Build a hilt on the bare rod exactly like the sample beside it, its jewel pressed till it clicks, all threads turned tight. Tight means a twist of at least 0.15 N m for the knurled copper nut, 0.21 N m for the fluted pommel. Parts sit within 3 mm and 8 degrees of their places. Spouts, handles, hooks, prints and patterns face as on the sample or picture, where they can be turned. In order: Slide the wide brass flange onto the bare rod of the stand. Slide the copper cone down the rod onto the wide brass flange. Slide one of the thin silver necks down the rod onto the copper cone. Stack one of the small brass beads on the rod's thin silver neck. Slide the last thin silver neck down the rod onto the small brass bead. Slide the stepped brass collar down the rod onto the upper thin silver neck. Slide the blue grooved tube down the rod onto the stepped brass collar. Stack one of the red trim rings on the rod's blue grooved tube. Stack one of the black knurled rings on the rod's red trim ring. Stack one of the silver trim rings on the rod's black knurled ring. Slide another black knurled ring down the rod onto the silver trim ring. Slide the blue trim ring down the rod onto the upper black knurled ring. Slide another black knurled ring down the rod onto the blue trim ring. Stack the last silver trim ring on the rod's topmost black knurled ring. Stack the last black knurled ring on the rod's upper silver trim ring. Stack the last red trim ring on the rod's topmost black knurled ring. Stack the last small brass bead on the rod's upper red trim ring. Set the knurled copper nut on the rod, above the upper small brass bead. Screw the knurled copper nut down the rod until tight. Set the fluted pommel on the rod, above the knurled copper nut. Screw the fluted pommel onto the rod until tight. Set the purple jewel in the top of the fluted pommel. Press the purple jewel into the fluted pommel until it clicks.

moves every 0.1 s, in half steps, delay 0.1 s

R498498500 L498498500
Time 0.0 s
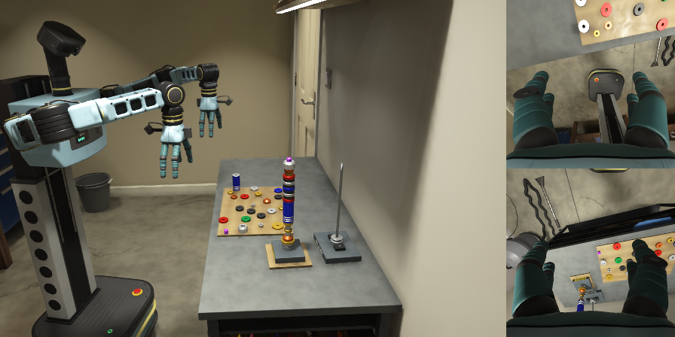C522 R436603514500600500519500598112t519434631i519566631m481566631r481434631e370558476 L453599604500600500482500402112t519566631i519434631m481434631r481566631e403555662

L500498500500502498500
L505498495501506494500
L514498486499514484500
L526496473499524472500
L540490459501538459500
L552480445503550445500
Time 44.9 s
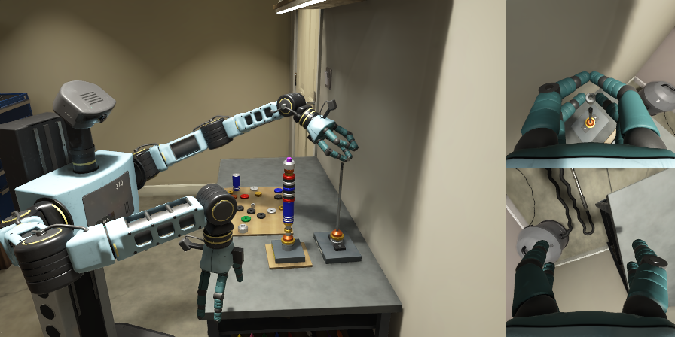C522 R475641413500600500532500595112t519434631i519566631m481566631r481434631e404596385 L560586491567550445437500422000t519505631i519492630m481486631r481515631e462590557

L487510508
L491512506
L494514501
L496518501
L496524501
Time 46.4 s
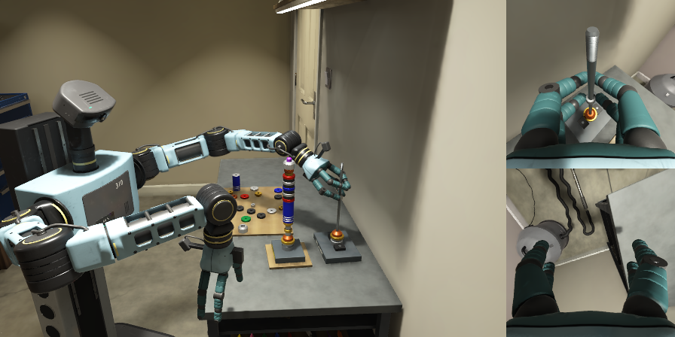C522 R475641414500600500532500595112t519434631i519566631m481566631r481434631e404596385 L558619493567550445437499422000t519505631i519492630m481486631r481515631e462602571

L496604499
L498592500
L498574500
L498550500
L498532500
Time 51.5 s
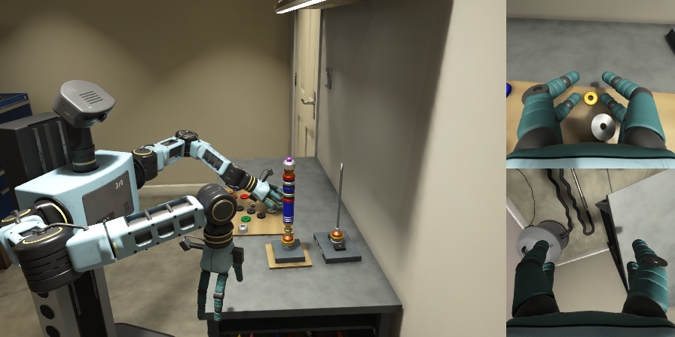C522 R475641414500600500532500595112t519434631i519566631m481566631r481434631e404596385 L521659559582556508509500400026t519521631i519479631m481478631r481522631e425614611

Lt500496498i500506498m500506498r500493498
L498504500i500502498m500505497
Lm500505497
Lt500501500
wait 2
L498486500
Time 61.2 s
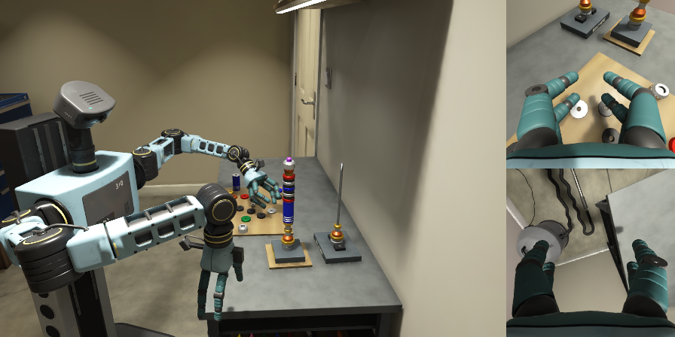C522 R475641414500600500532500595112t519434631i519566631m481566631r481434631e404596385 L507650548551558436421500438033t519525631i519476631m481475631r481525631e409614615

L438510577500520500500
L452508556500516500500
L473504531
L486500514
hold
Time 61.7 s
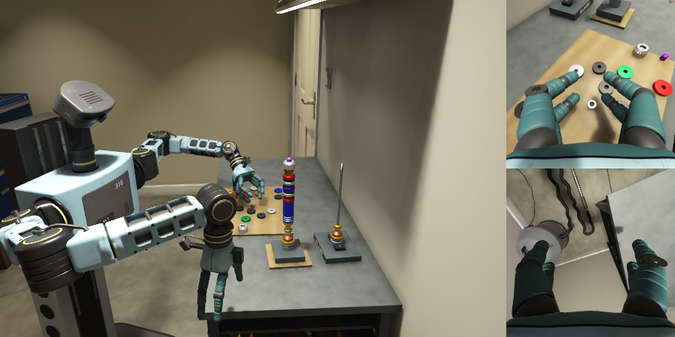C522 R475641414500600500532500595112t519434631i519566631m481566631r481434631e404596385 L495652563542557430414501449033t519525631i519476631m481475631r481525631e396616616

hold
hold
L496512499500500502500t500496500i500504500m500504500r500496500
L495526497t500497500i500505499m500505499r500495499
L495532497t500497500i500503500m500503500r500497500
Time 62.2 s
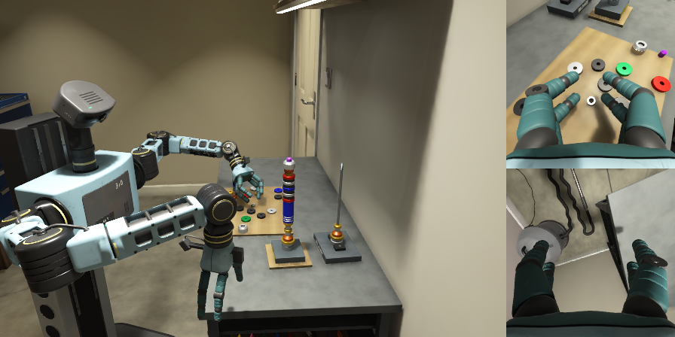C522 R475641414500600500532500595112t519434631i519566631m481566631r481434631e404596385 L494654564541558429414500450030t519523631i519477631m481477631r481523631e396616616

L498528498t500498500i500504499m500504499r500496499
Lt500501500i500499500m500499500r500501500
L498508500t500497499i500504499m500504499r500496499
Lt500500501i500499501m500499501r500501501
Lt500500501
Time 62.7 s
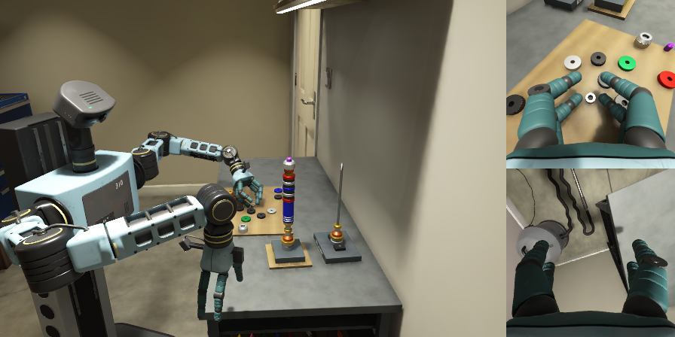C522 R475641414500600500532500595112t519434631i519566631m481566631r481434631e404596385 L494658564541558429414500450023t519520630i519481630m481481630r481520630e396616616

L498498498
Li500499500
hold
hold
L498496498
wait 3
L498502498t500494500i500505500m500506500r500494500
L498504498500500498500
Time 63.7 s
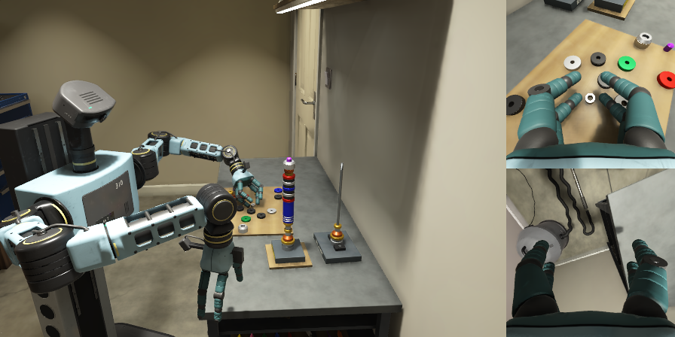C522 R475641414500600500532500595112t519434631i519566631m481566631r481434631e404596385 L494658563541558429414500450026t519521632i519479631m481479631r481521631e396616616

L498504498t500494500i500505500m500506500r500494500
Lt500494500i500505500m500506500r500494500
Lt500494500i500505500m500506500r500494500
Lt500494499i500505500m500501499r500499499
L500502500t500494499i500505500m500500499r500499499
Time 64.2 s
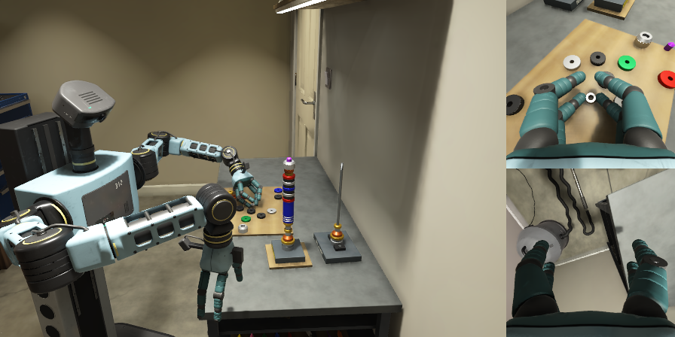C522 R474641414500600500532500595112t519434631i519566631m481566631r481434631e404596385 L493659563541557429414500450010t519512632i519486631m481486632r481515632e396616616

Lt500494500i500505500
L498492500i500505500
L498474500i500505500
L508448489500496500500t500498499i500502499m500503499r500497499
L523424470500492500500t500497498i500505497m500506498r500494498e520494501
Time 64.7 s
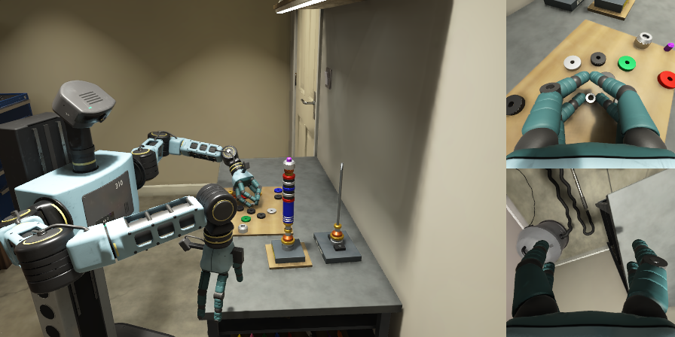C522 R475641414500600500532500595112t519434631i519566631m481566631r481434631e404596385 L494657564541557429414500450000t519505632i519492632m481485631r481516631e396616616

L542408447500488500500e543490501
L558402432500484498500t500496498i500506498m500506498r500494498e562488498
L568402422500480498500i500505498m500506498e578486493
L572402417498478498500
L571402415498478498500
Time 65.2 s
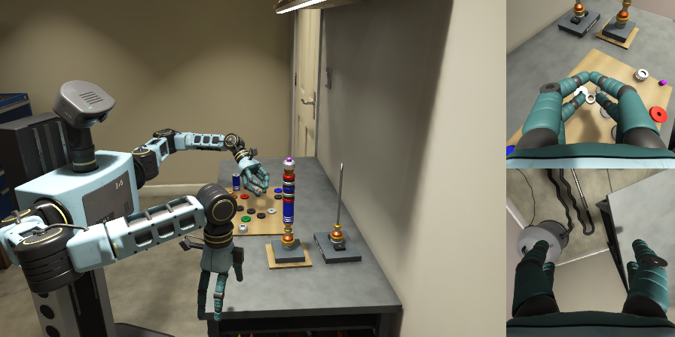C522 R475641414500600500532500595112t519434631i519566631m481566631r481434631e404596385 L503640554547558433418500442000t519505631i519492631m481486631r481515631e405614616

L571402415498478498500
L571402415500478498500
L571402415500478498500
L571402415500478498500t500497499
L572402417500478498500i500504498
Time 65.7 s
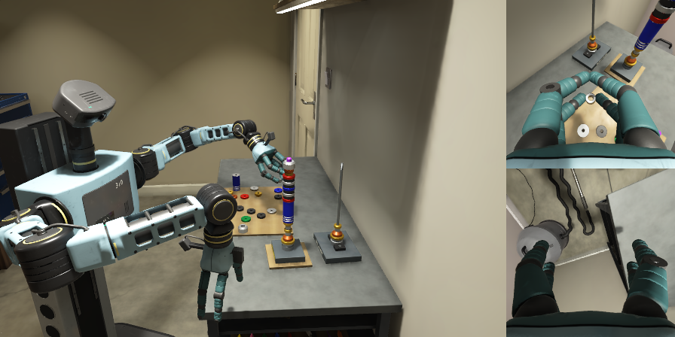C522 R475641414500600500532500595112t519434631i519566631m481566631r481434631e404596385 L519620537556558441428500431000t519505631i519492631m481486631r481515631e427611610

L572404417500478498500
L571402415500478498500
L573404415500476498500
L573404415500476498500e579440388
L575410413500476498500
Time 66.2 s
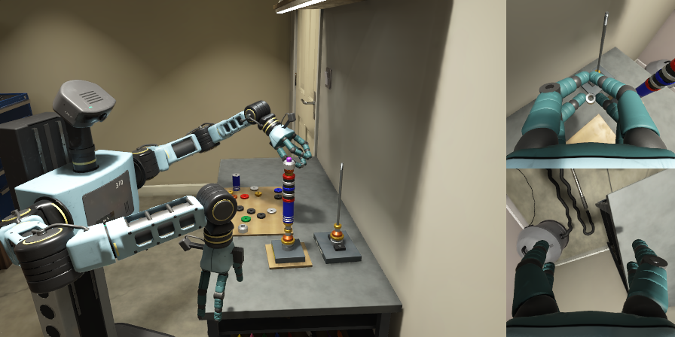C522 R475641414500600500532500595112t519434631i519566631m481566631r481434631e404596385 L535600520564558450439499421000t519504631i519492631m481486631r481515631e449604593

L578420408501476496500
L582442406501478496500
L585466401501478496500t500498498i500504498
L577484413502480498500
L561496429502484498500t500498499
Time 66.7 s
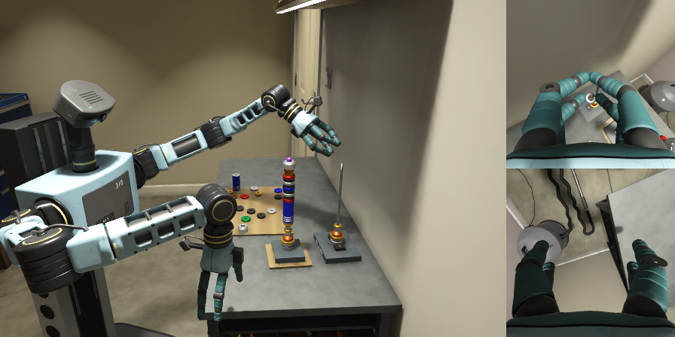C522 R475641414500600500532500595112t519434631i519566631m481566631r481434631e404596385 L553586501571558461452499412000t519505631i519492631m481486631r481515631e462592564

L539500455
L519500479501494496500
hold
L500500502500498498500
Lt500498499
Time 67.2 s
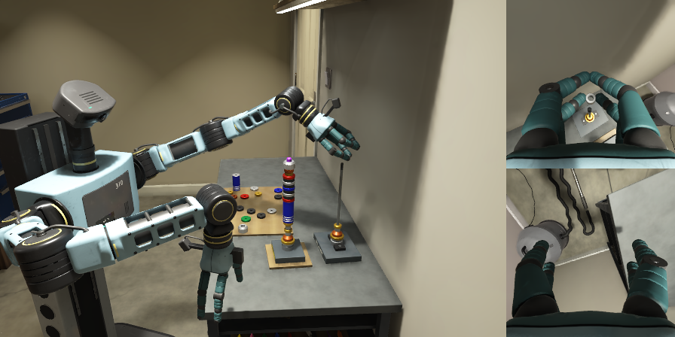C522 R474641413500600500532500595112t519434631i519566631m481566631r481434631e404596385 L561586491575558466459500409000t519505631i519492630m481486631r481515631e463588547

hold
hold
L490500504
L485502507
L481504509
L482508511
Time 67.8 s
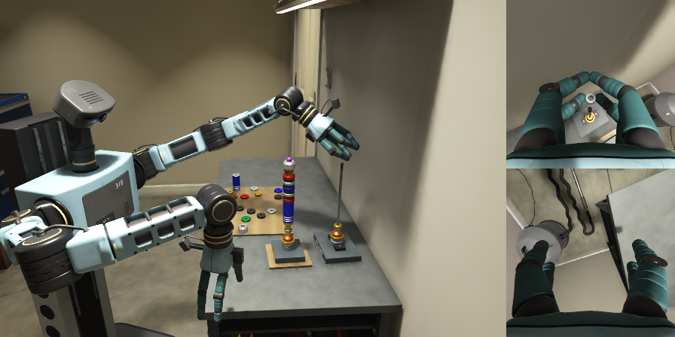C522 R475641413500600500532500595112t519434631i519566631m481566631r481434631e404596385 L561586491575557467459500409000t519505631i519492630m481486631r481515631e463589548

L485512508
L489514506
L492516503
L496518501
L496524501
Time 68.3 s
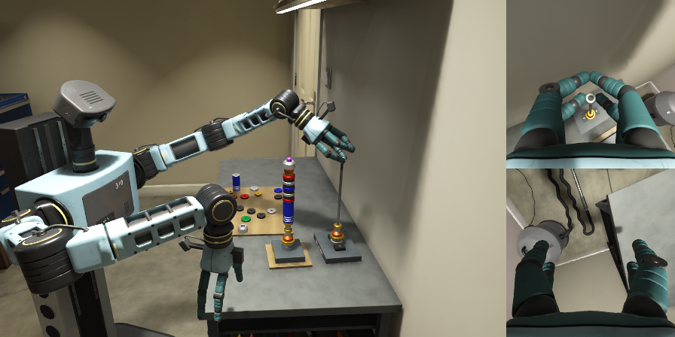C522 R475641413500600500532500595112t519434631i519566631m481566631r481434631e404596385 L559588493575557467459500409000t519505631i519492630m481486631r481515631e463591554

L498534500i500503498
L498552500
L498568500i500503499
L498588502i500503499
L498604500
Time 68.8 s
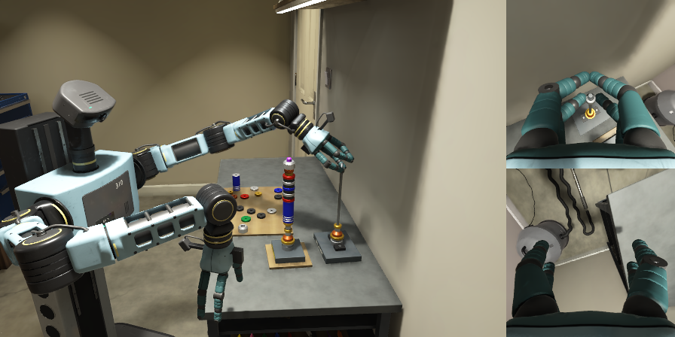C522 R474641414500600500532500595112t519434631i519566631m481566631r481434631e404596385 L559597493575557467459500409000t519505631i519492630m481486631r481515631e464595558

L498614500
L498616500
L496618501
L496614501
L498604500
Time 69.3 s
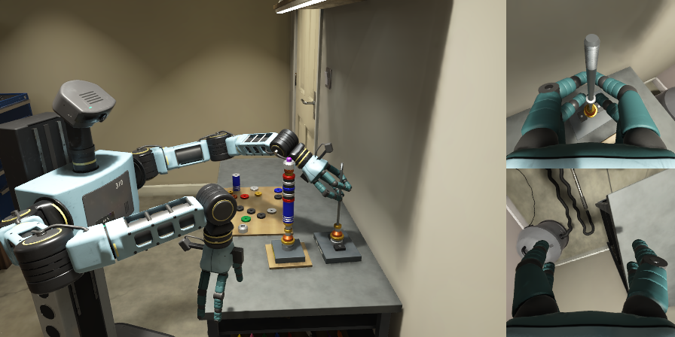C522 R474641414500600500532500595112t519434631i519566631m481566631r481434631e404596385 L559620493575557467460500409000t519505630i519492630m481486631r481515631e465605564

L498588500
L498564500
L496542501
hold
L498508500i500504499
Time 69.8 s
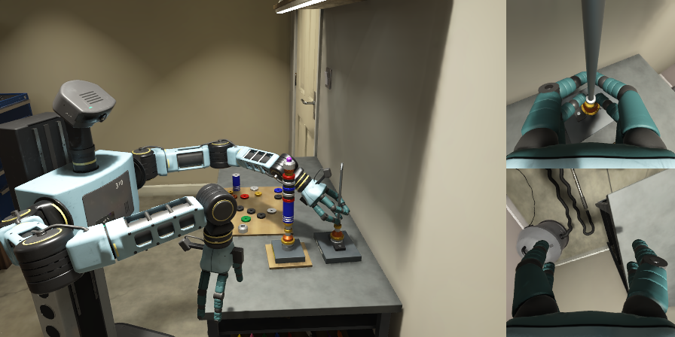C522 R475641414500600500532500595112t519434631i519566631m481566631r481434631e404596385 L559637493575557467459500409000t519505630i519492630m481486631r481515631e464612567

hold
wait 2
Lt500500499i500502499m500505499r500495499
Lt500507501i500495500m500500499r500500499
Lt500515501i500488501m500495500r500505500
Lt500516501i500486501m500493500r500506500
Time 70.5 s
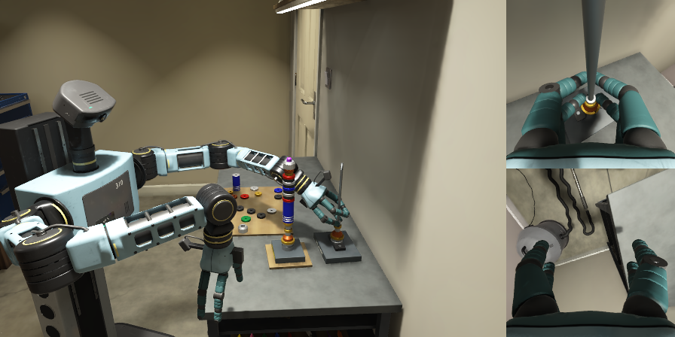C522 R475641414500600500532500595112t519434631i519566631m481566631r481434631e404596385 L559639493575557467459500409000t519507630i519491630m481486631r481515631e464613567

Lt500511500m500493500r500506500
Li500495500m500496500r500503500
Lt500501500
hold
Lt500499500i500501500
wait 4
L496500501
hold
hold
hold
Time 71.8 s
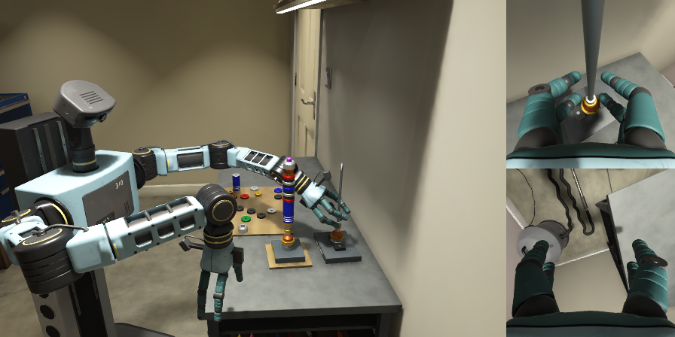C522 R475641414500600500532500595112t519434631i519566631m481566631r481434631e404596385 L558639493575557466459500409026t519522631i519479631m481478631r481521631e464613567

L483498509t500505500i500494500m500495500r500506500
L464498518m500494500
L438500540500498500500m500495500e476498565
L419504564500496500500t500502500e461496587
L422510594500492498500
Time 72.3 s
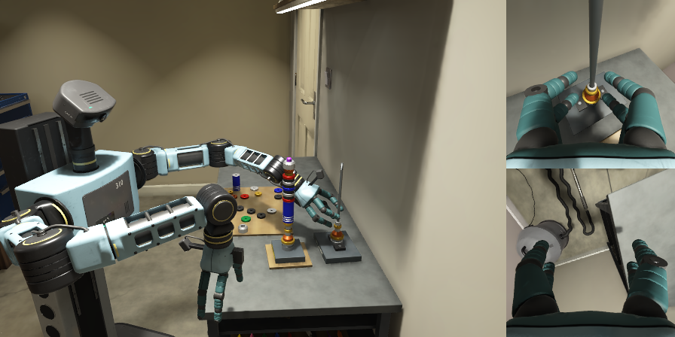C522 R475641413500600500532500595112t519434631i519566631m481566631r481434631e404596385 L552639497575557467460500408037t519526631i519474631m481473631r481527631e463613572

L436516616500488498500
L452520631500484498500
L459520636500482498500
L457520637500482498500
L453520637500480498500
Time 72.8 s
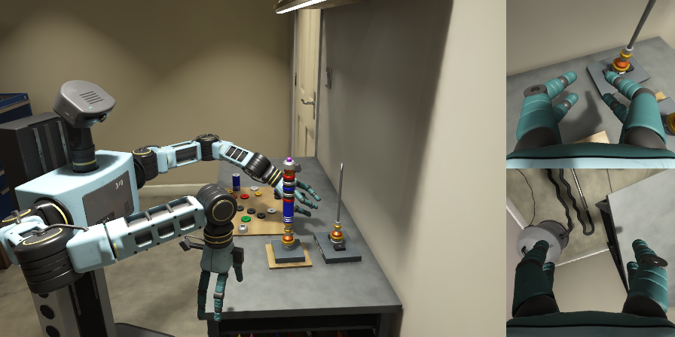C522 R475641414500600500532500595112t519434631i519566631m481566631r481434631e404596385 L540642521580555474469500405038t519527631i519473631m481473631r481527631e450614593

L447520634500480498500
L442520631500480498500
L434518628502482498500
L427518625502482498500
L420518620500480498500
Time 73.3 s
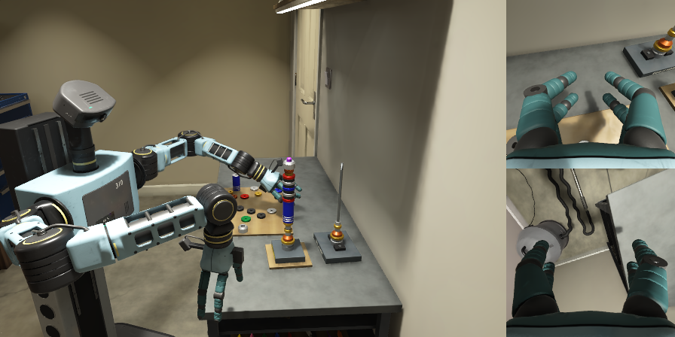C522 R475641414500600500532500595112t519434631i519566631m481566631r481434631e404596385 L529646549584553485482500402038t519527631i519473631m481473631r481527631e429614609

L414518617500480498500e376494536
L411516614500480498500
L409516612500482498500
L410516610500482498500
L416516605500482498500
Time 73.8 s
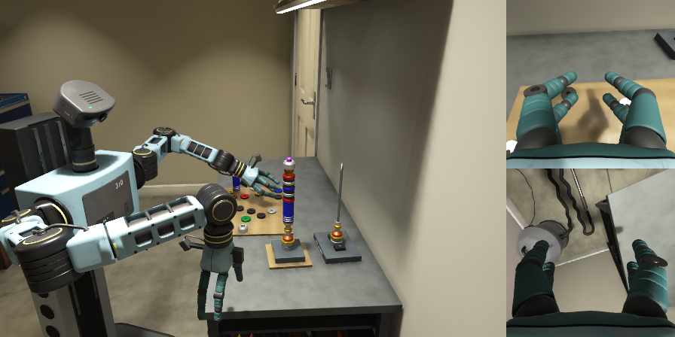C522 R475641414500600500532500595112t519434631i519566631m481566631r481434631e404596385 L511650574586551496495500400038t519527631i519473631m481473631r481527631e402612616

L431512586500486498500
L449508563500488498500
L469504535
hold
hold
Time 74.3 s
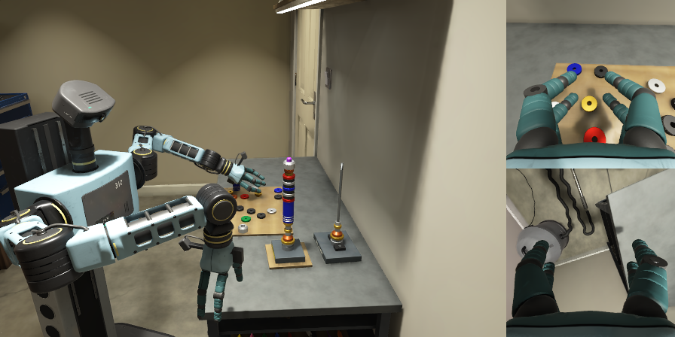C522 R474641414500600500532500595112t519434631i519566631m481566631r481434631e404596385 L500652588587550503504500400038t519527631i519473631m481473631r481527631e383610614

hold
hold
L498512500
L498524500
L498530498
L498528498500500502500
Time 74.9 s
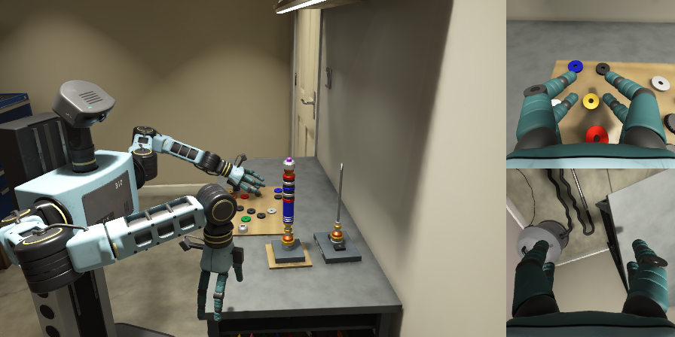C522 R475641414500600500532500595112t519434631i519566631m481566631r481434631e404596385 L500655589587550504504500400038t519527631i519473631m481473631r481527631e382610614

L498518498
hold
hold
hold
L498500498500500498500t500493500i500507500m500506500r500494500
L498504498t500487500i500513500m500512500r500488500
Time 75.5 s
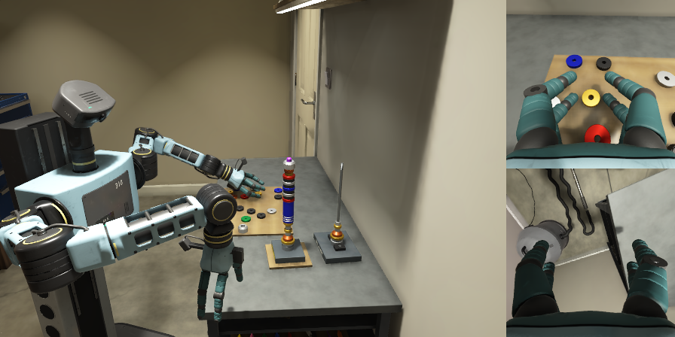C522 R475641414500600500532500595112t519434631i519566631m481566631r481434631e404596385 L500658589586550504504500400037t519527631i519473631m481473631r481527631e383611614

Lt500487500i500513500m500512500r500488500
Lt500494500i500506500m500505500r500495500
L498500498t500499499i500502499m500503499r500497499
Lt500497498i500505497m500508497r500492497
Lm500509497
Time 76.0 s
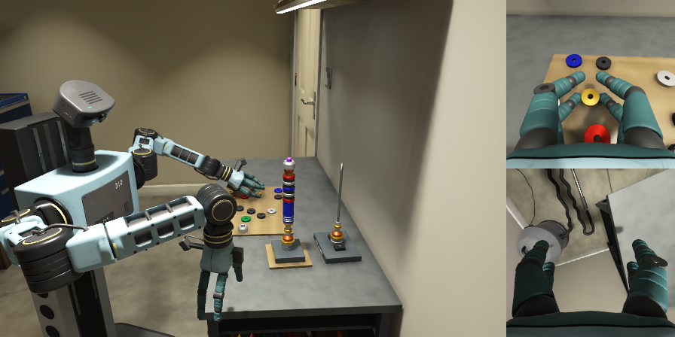C522 R474641414500600500532500595112t519434631i519566631m481566631r481434631e404596385 L499658589587550504504500400013t519515631i519485631m481479632r481521632e383612614

hold
hold
L500484500i500501500
L501464496500502500500
L511438480500506500500
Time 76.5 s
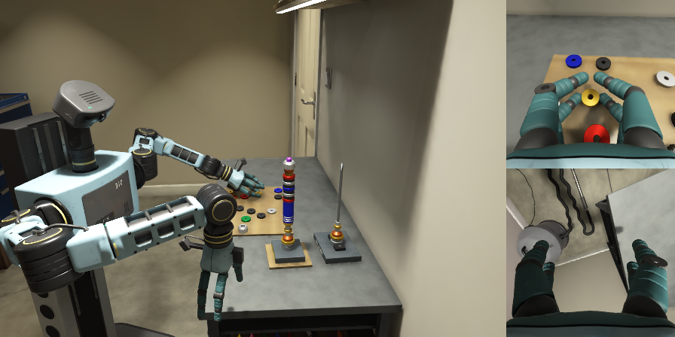C522 R475641414500600500532500595112t519434631i519566631m481566631r481434631e404596385 L500657589587550504504500400006t519511630i519490629m481480632r481520631e383612614

L524420458500510500500e525480506
L538412435500514500500
L548410419500518498500
L552412410500520498500
L554412406500520498500
